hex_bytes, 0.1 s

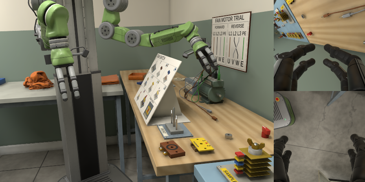R -239 186 763, 9 100 -4, 37 -7 -93, 126, tips 18 -74 147, 18 74 147, -18 74 147, -18 -74 147. L 342 170 1074, 29 68 -67, 30 60 74, 17, tips 18 17 147, 18 -17 146, -18 -17 147, -18 17 147. Base. Camera 381, -1 24 97, 100 4 0

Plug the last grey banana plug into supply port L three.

80080080080080080000080080080080080080080080080080080080084781B8717528A08F8DCB800800800800800800800800800800800800800800800
